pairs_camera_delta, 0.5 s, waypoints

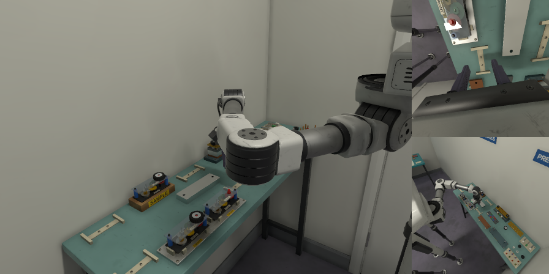R 92 94 939, 4 92 38, -83 -18 53, 49. Base. Camera 1347, -5 -92 -39

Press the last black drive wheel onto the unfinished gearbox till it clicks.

position x=+71 y=-72 z=+164 rotation rx=+0.2 ry=-7.0 rz=-3.0 | base forward=+0 left=+0 turn_left=+0.0
